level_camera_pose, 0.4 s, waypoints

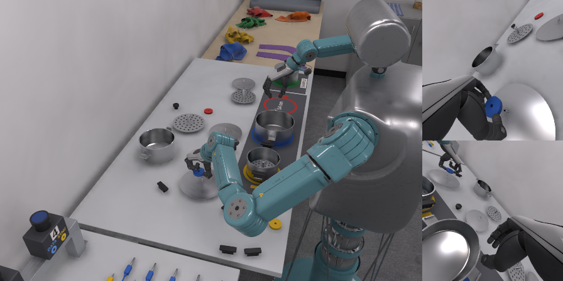R 271 774 1356, 0 100 0, -100 0 8, 26, tips 15 26 124, 21 67 126, 4 67 125. L -46 889 985, 0 100 0, 81 0 -59, 23, tips 16 -21 106, 16 -73 108, 6 -45 66. Base. Camera 1796, 0 60 80, 100 0 0
R568694589500600500400500508026t500500500i500500500m500500500 L489722496500600500581500441023t500500500i500500500m500500500 B500500500

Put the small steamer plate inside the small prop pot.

Rm500499501 L491726497500600500580500440019t500498499i500504498
